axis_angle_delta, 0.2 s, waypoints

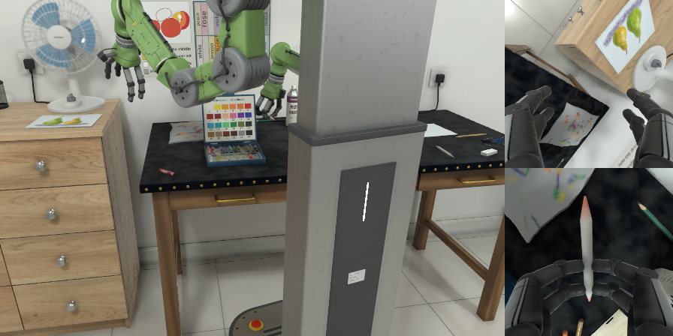R 611 -93 66, 20 17 -97, 55 -83 -3, 7, tips 18 -12 129, 18 11 129, -18 11 130, -18 -12 129. L 539 428 246, 43 11 -89, 79 43 44, 112, tips 18 64 147, 18 -64 147, -18 -64 147, -18 64 147. Base. Camera -815 509 506, 86 -33 -39, -36 -93 0

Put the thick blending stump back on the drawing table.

right position: 0.2 0.1 -0.2; rotation: -0.64 0.75 0.16 0.1; gripper: 0.0; thumb: 0.0 0.8 -0.5; index: 0.0 -1.3 -0.8; middle: 0.0 -1.3 -0.8; ring: 0.0 1.4 -0.8
left position: 0.2 0.1 -0.2; rotation: -0.67 0.73 0.14 0.2; gripper: 11.1; thumb: 0.0 0.0 0.0; index: 0.0 0.0 0.1; middle: 0.0 0.0 0.0; ring: 0.0 0.0 0.0
base: 0.1 0.1 0.0
